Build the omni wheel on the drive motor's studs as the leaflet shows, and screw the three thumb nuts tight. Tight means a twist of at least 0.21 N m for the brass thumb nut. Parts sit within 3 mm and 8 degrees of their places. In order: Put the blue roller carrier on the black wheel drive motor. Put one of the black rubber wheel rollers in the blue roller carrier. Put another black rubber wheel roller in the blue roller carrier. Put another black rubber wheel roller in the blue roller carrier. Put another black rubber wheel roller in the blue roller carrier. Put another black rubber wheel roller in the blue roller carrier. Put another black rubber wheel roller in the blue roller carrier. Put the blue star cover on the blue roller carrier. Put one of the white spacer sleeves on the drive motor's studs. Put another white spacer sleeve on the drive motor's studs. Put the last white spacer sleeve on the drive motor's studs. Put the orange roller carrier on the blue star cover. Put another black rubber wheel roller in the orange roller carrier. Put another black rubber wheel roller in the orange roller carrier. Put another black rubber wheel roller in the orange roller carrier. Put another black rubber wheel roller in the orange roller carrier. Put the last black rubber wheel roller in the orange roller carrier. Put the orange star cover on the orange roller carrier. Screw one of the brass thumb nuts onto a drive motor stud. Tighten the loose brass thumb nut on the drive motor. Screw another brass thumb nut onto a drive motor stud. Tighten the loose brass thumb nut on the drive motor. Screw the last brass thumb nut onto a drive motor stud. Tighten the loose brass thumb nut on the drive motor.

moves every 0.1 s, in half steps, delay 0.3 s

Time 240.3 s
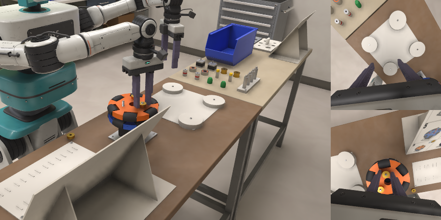C530 R491632490500600501426500433034e429575448 L514623570500600500545500411087e478571634

R500500500500440500500
hold
R500500500500498500500
R500500500500500500480
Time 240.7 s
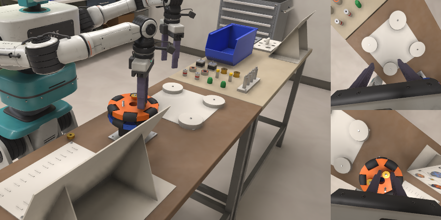C530 R491632490500600500490500401034e429576448 L514623570500600500545500411087e478571634

hold
hold
hold
hold
hold
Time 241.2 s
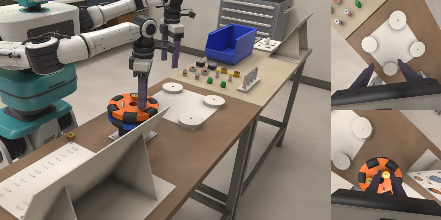C530 R491632490500600500494500400034e429576448 L514623570500600500545500411087e478571634

R501500502500508500500
R501500502500546500500
R501500502500586500500
R501500502500602500500
